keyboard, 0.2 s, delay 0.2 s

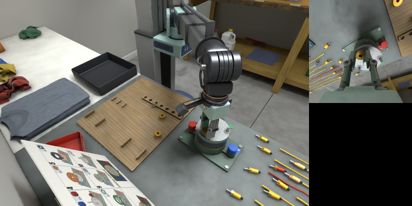R 138 454 358, 0 100 0, -31 0 95, 26. Camera 581, -4 68 74, 100 6 0

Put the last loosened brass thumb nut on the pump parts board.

> w1 q22 x8
